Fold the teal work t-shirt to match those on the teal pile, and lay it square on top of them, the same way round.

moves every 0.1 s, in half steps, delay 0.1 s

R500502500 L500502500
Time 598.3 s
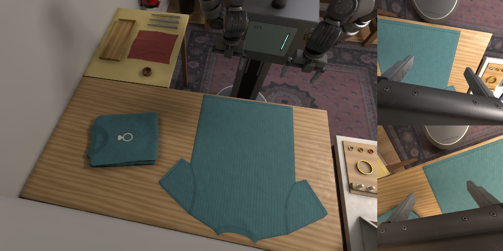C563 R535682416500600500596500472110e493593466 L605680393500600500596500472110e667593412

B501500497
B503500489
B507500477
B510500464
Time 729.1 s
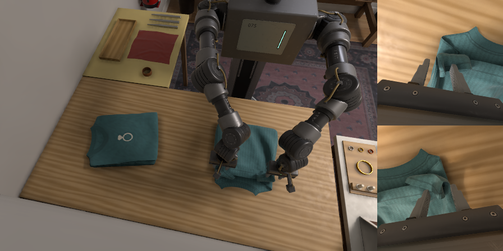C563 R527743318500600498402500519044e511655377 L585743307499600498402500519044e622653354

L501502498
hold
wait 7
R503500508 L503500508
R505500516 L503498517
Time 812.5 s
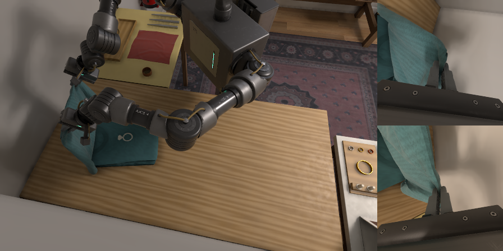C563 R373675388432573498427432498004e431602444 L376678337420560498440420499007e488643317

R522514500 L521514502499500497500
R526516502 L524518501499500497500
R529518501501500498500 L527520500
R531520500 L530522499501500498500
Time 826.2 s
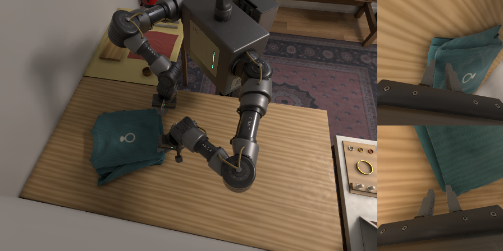C563 R456734388476597499403476497029e433635418 L458734337451587499413451497029e530666290

R471428495500500496505 L482426496500500487504e471408514
R458426490502500496500e493424546 L472426493500500487500e471406522
R448428488501500498505e501420547 L463428493499500488506e472406524
R435432483501500498500e498432548 L453432490501500489500e471418528
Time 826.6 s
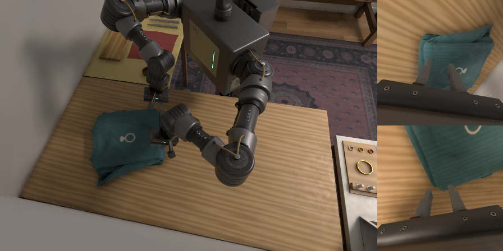C563 R449719386479598500402479497039e430624426 L454719335459591499409459497040e525650293

R428438480499500497500e491452545 L446436491500500491500e469424531
R421448479 L443448489500500491500e465434534
R423456480 L441454488e465446534
R431464481 L447464489500500496500e468464529
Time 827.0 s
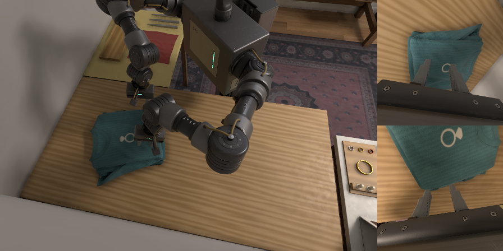C563 R435706382481598499402481497040e429614434 L444707333465594499406465497040e518635299

R444472483 L455472491e472476524
R460482487 L468482493501500498500
R473490491 L479490496
R488496496
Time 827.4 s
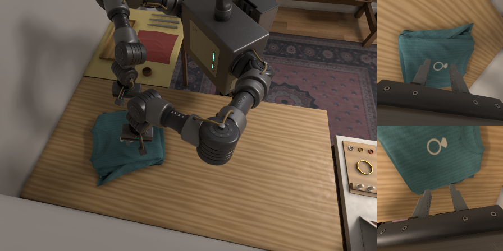C563 R425701379481598499402481497040e428612437 L436701332467594499406467497040e512631303

R496500500 L497500501
L500502500
hold
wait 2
R495502502498506499500
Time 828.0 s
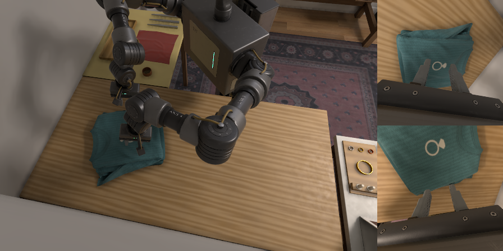C563 R423701379480598499402480497040e428612437 L435701331467594499406467497040e511630304

R488502505498510499500
R479504510496516498500
R474504512496520498500
R467506513495526497500
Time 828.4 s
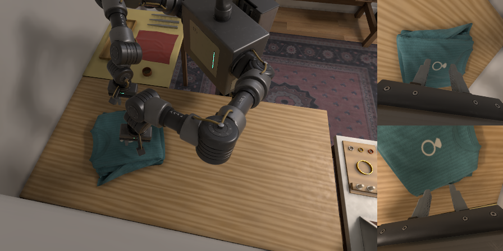C563 R420701380481598499402481505040e427612438 L435701331467594499406467497040e511630304

R462508514496530496500
R455510518494534495500
R454512520493536496500
R452512521493538496500
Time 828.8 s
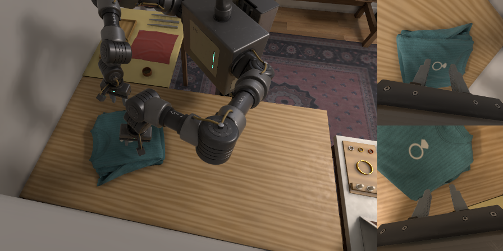C563 R412702383484599499405485526040e422615441 L435701331467594499406467497040e511630304

R452516521495540497500
R451516518496540496500
R451518518496540496500
R451518518495538497500
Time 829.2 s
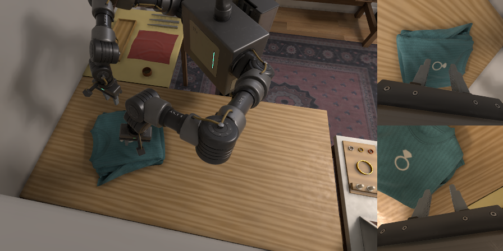C563 R403704386487599500415489552040e416619446 L435701332467594499406467497040e511630304

R452520521495538497500
R451522522495540497500
R450526520496540496500
R451530518496538496500
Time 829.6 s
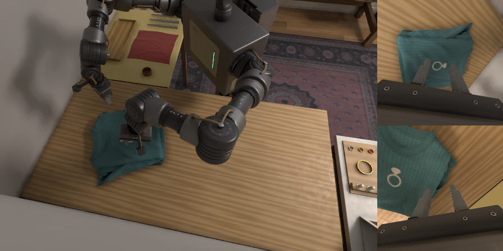C563 R393708391489599500433493573040e411624449 L435701332467594499406467497040e511630304

R451536518496538496500
R452540521496540496500
R452542521497540496500
R455542518496536498500
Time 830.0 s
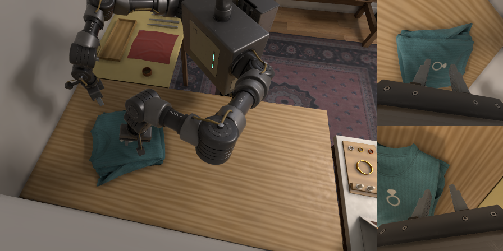C563 R383715394493600499455497589040e407631451 L435701331467594499406467497040e511630304

R459542515496532498500
R464538513498528499500
R471532513499524497500
R478526509499518497500
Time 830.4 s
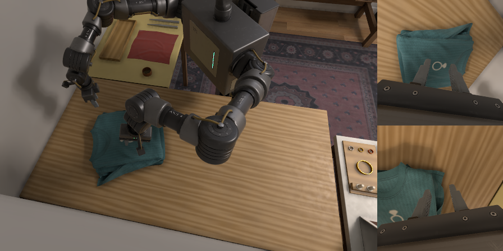C563 R375723397494600499475499597040e405639452 L435701332467594499406467497040e511630304

R483520507498514499500
R491512504
hold
R500502500500500500500
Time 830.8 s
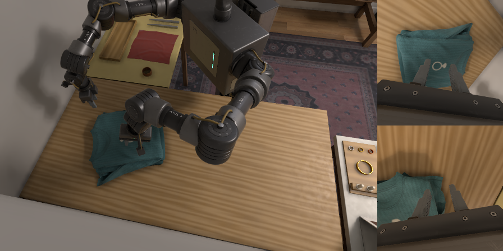C563 R372726398495600499483500599040e404642452 L435701332467594499406467497040e511630304

hold
hold
R498512504498500499492
R497524510497500496500
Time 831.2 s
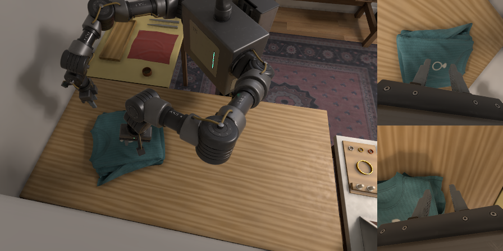C563 R372726398495600499483500599040e404642451 L435701331467594499406467497040e511630304

R496540513495500493500
R496550513492500489500
R497558510492500489500
R497556505491498491500
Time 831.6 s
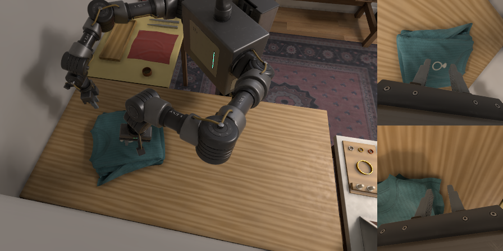C563 R371734401501600495484505599032e401647455 L435701332467594499406467497040e511630304

R501556498491498491500
R502554496491500491500
R501546494493500492500
R501534494494500495500
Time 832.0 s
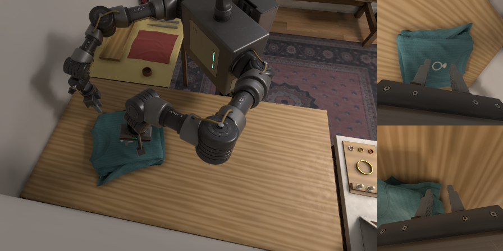C563 R371745400507599489483512598032e400655456 L435701332467594499406467497040e511630304

R501520494497500496500
hold
hold
hold
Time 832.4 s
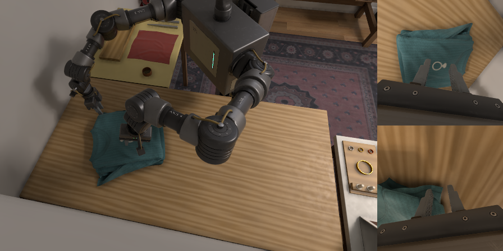C563 R371748399509599488484514598032e400659455 L435701332467594499406467497040e511630304

hold
R501504503502500501500
R502508501505500503500
R504512500507500504500
R505514498507500504500
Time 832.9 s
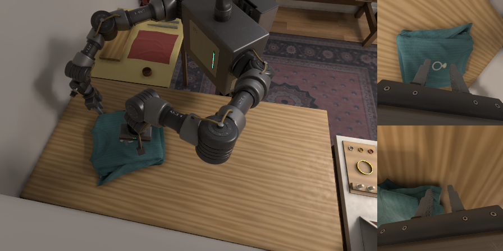C563 R371749400508599490484511598032e400659455 L435701332467594499406467497040e511630304

R504514500507500504500
R502514501505500503500
R500514500504500502500
R500514500
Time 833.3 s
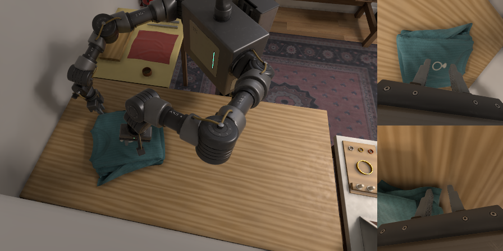C563 R372751400506600494483507598032e402661452 L435701331467594499406467497040e511630304

R500514500
R500514500
R500514500
R500516500
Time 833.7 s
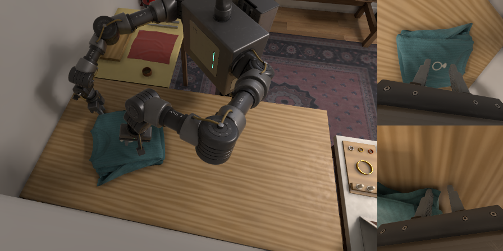C563 R372754400506600495483506598032e402662451 L435701332467594499406467497040e511630304

R500514500
R500502500
hold
hold
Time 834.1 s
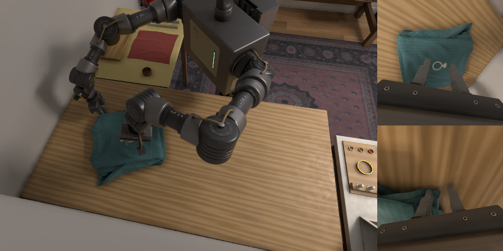C563 R372754400506600495483506598032e402663450 L435701332467594499406467497040e511630304

hold
hold
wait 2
R500504500
R500506500
